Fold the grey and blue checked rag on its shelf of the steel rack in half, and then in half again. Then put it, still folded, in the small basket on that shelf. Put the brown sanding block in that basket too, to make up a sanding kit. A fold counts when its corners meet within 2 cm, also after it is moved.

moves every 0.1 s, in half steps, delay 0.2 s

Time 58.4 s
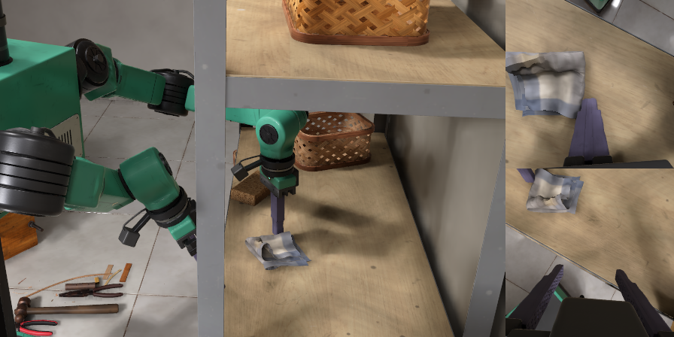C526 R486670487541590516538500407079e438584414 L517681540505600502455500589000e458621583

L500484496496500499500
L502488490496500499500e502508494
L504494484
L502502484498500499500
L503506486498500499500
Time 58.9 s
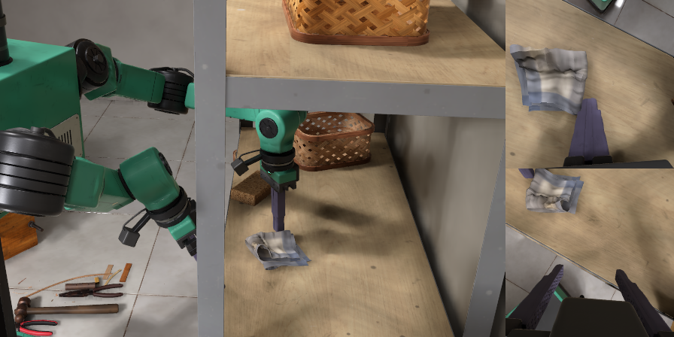C526 R486670487541590516538500407079e438584414 L518678538506600499455503589000e458622583

L503508486496500499500
L503510486
L502508490
L501504492497500501500
L500502496
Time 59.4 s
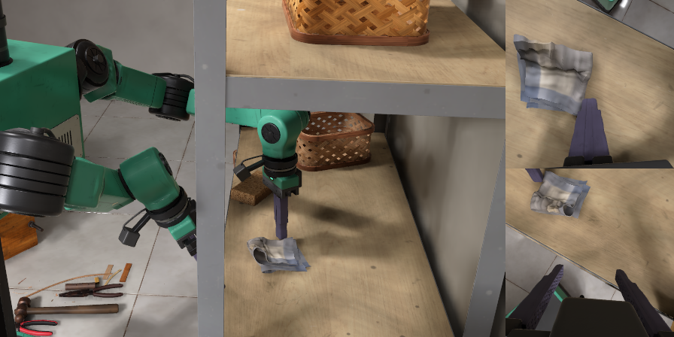C526 R486670487541590516538500407079e438584414 L519681534506600497455505589000e459624581

L498500499500500500500
hold
hold
R500498500500500500460 L498488506500494500500
R501500503500500500460 L500476511500486500500
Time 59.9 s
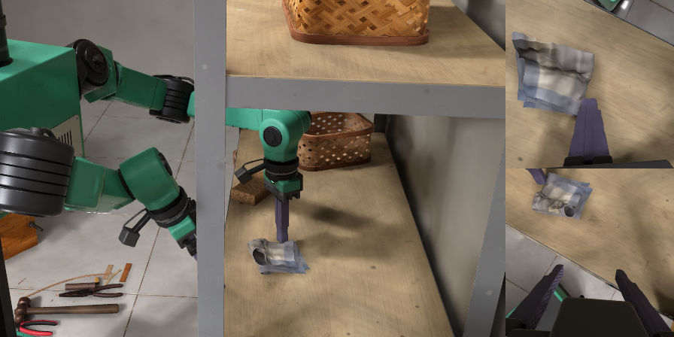C526 R486670487541590516538500407079e438584414 L520681534506600497455506589000e460624580

R501500507500502500460 L503466508500478500500
R503502510500502500460 L512462498497468501500
R504502510501504498460 L528468474497464501500
R506504513 L540478449497462501500
R507504516500504500500 L539490436499462502500
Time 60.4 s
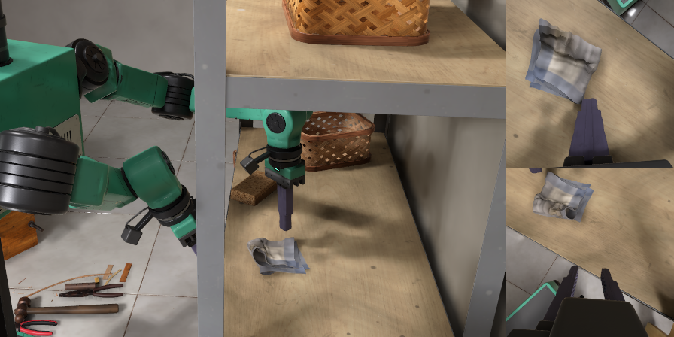C526 R487670489541590516536500407003e440585416 L523674533506600496435506576000e462623578

R507504516500506500500 L529500438500460500500
R508504518501504498500 L515502463498446499500
R509504521501504498500 L503500486496428500500e502514479
R508506523499506497500 L499498497495412502500e496514488
R509506521499506497500 L497500501495402502500
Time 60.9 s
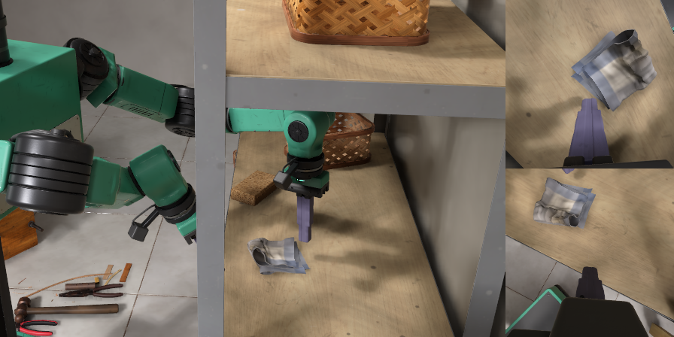C526 R490672494542590514532500405000e443588421 L530673521505600497407506535000e469626565

R510506519501506498500 L498498499495396502500
R509506521503506499500 L498498499494394504500
R509504521501506498500 L498498499494396504500e502498501
R509504521501504498500 L498498499495396502500
R509504521501504498500 L497498501495394502500
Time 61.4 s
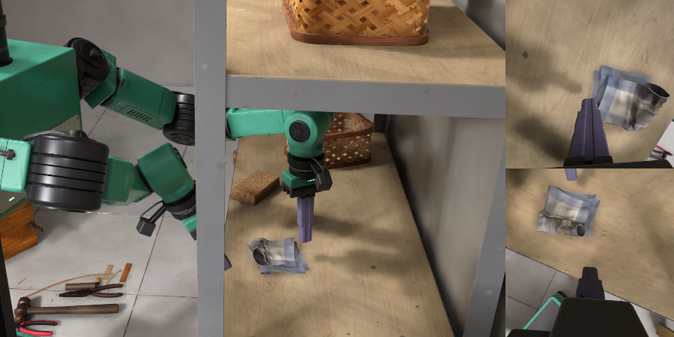C526 R493674500544589511526499403000e446591428 L530673521505600497418502443000e469628564

R508504518501504498500e507504525 L496498499494398504500e502496501
R507504516501504498500 L498498499495414502500
R506504513501504498500 L498500499497432503500
R504502510 L498508488497448503500
R503502510500502500500 L501516481497460501500
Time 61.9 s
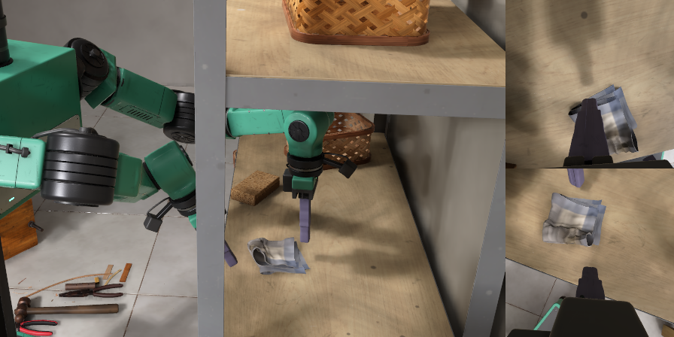C526 R495676505545589510522499402000e448593434 L530674521505600496490497401000e469628564

R501500507500502500500 L500518483500470500500e504498491
R500500504 L499514491500476500500
L499506497
R498498499 L498502499500496500500
hold
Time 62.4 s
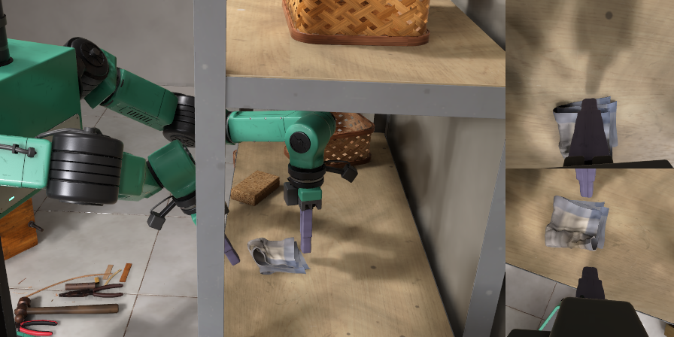C526 R496676507546589509521499402000e448594436 L530678518505600496517496402000e469628562

hold
R503502503 L500502500
R510504508 L502508501
R515506510 L503514499
R519506512 L501516498
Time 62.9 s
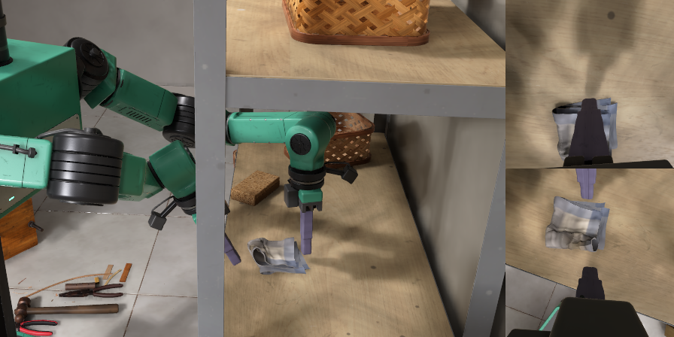C526 R497677507546589509521499402000e448594437 L531679519505600497517496402000e469629561

R520504508 L500514500
R519500506 L500508500
R516498502 L498502499
R516498498
R516498498
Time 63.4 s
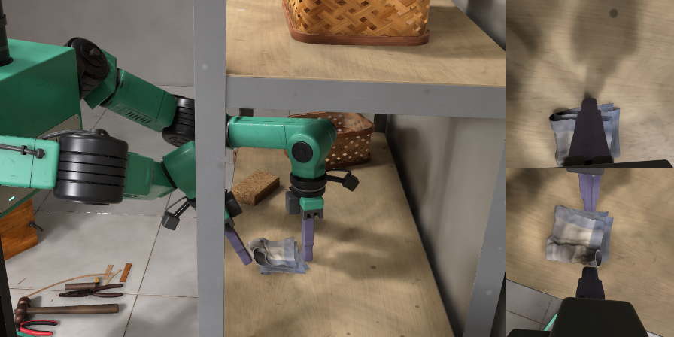C526 R503678510545589509521499402000e449596441 L531682518505600497517496402000e469629561

R514498497
R510498497
R508498497
hold
hold
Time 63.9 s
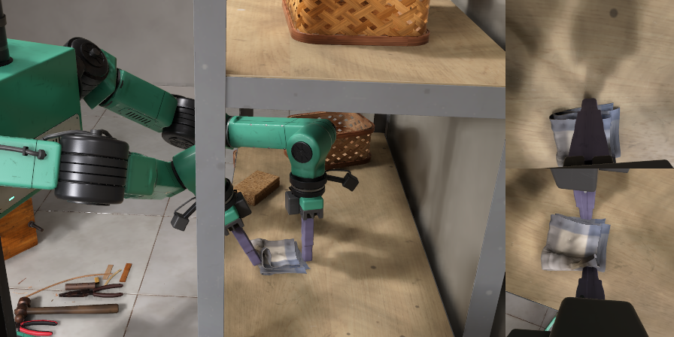C526 R507678509545589509521499402000e449597442 L531682519505600497517496402000e469629561

hold
R501498498
R505500498
R507500499
R508500497
R508498497
R508498497
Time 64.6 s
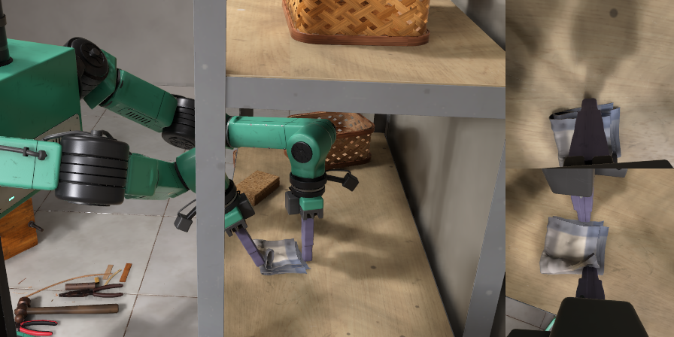C526 R508678509546589509521499402000e449597442 L531682519505600497517496402000e469629561

R508500497
R505500498
hold
hold
hold
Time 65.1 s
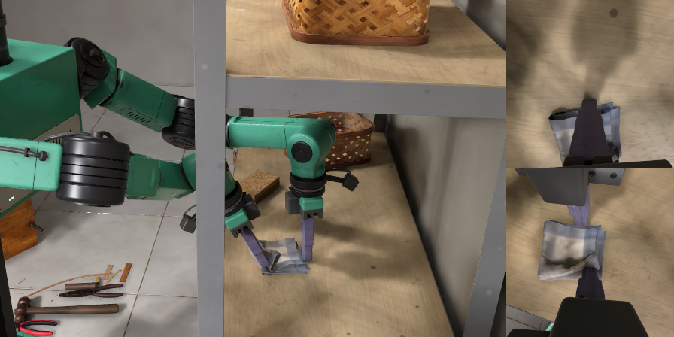C526 R511679508545589509521499402000e449598443 L531682519505600497517496402000e469629561

R494498498 L498498499
R491500496 L498494499
R490506498e501496503 L500484500
R490510498 L500472500
R494510500 L491468507
R498508499 L481470516503498499536
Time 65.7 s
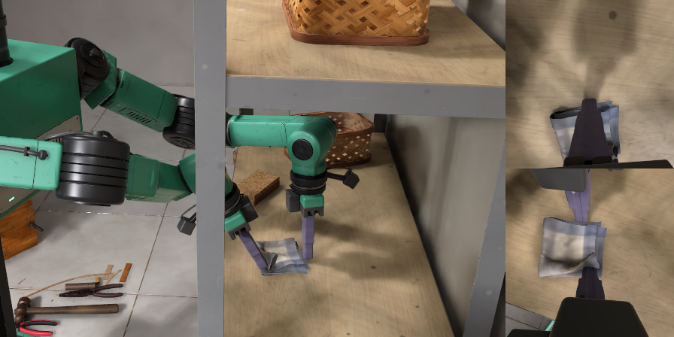C526 R509680508546589509521499402000e449597442 L531679519505600497517496402000e469629561

R498504499 L466478530505496498500
L456488540505494498500
L452498543504494500500
L456506540503494499500
L466516530
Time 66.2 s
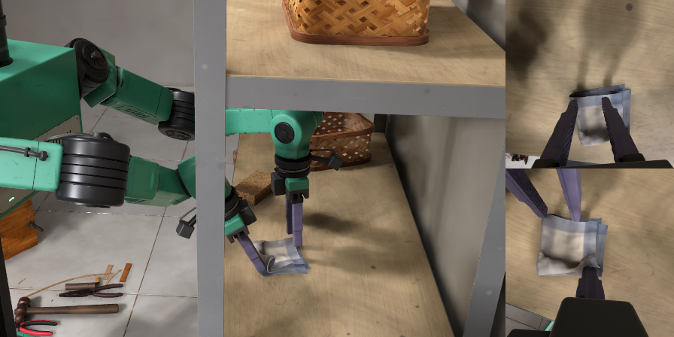C526 R509681508546588509521499402000e449598442 L522675527507600500521499402036e464628572

L478524517
L490524504
L497520497
L501512492
L502504490
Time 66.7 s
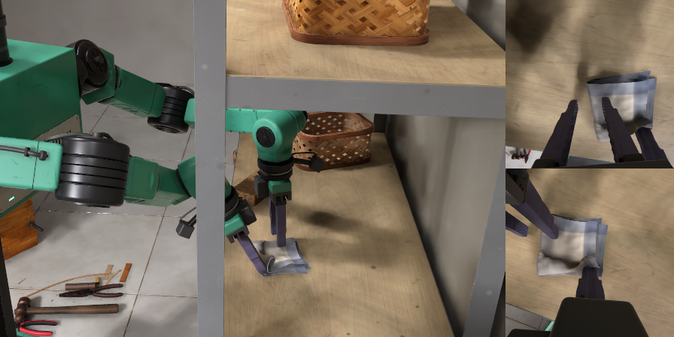C526 R509681508546588509521499402000e449598442 L518680531507600501522499403036e459629577

L500500489
L499498491
hold
hold
hold
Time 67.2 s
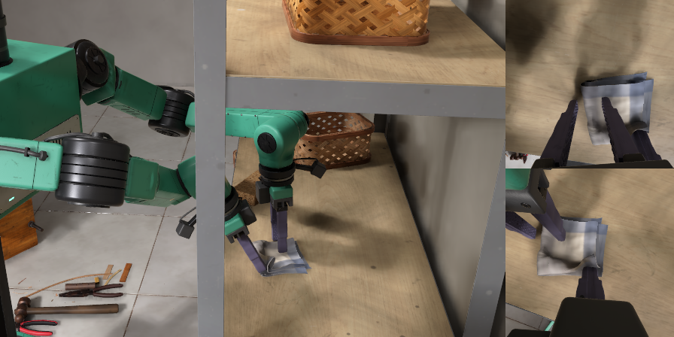C526 R509681508546588509521499402000e449598442 L518681529507600501523499403036e460629576

L498500499502500501500
L498502499
L501502498
L501502496
L500502494
L501500492
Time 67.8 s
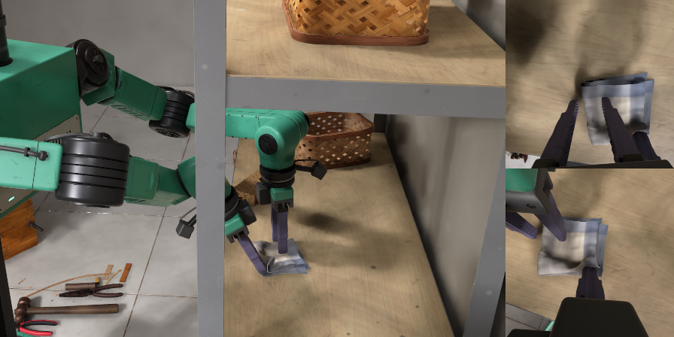C526 R509681508546588509521499402000e449598442 L518682529507600501522500403036e460630575

L503500493
L502502494
hold
hold
R492492499
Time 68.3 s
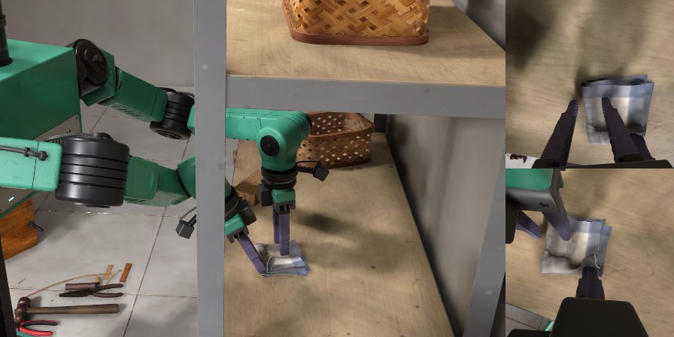C526 R509681508546588509521499402000e449598442 L519682527507600501523500403036e461630574

R484482496
R477472488 L498500499501500496500
R469468481 L498500499504500491500
R459468468500498500500 L498500499505500483500
R452472455500496500500 L498500499507500477500
